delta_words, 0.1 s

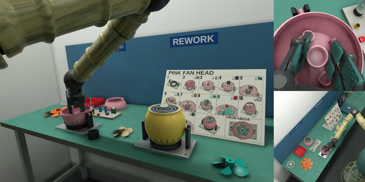R -334 281 882, -25 80 54, 91 1 41, 39. Base. Camera 366, -1 21 98, 100 7 0

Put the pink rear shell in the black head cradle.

R left 1 away 1 open 10 B500500500
